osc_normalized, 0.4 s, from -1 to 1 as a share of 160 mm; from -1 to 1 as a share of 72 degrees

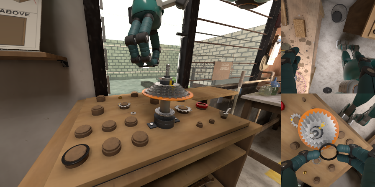R 381 -188 177, -5 -3 -100, -56 83 0, 34, tips 0 -26 129, 12 25 130, -12 26 131. L 301 367 361, 0 0 -100, 0 -100 0, 126, tips 0 75 145, 12 -74 147, -12 -74 147. Base. Head -30 16. Camera 180 -47 180, 83 -48 -27, -50 -87 0

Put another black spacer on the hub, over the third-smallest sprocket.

[-0.083, -0.247, 0.056, -0.005, 0.017, -0.001, 0.69, 0.000, 0.000, 0.000, 0.000, 0.000, 0.000, 0.000, -0.007, -0.002, 0.000, 0.000, 0.000, 0.000, 0.000, 0.000, -1.00, 0.000, 0.000, 0.000, 0.000, 0.000, 0.000, 0.000, 0.000, 0.000, 0.000, 0.000, 0.000, 0.000, 0.000]
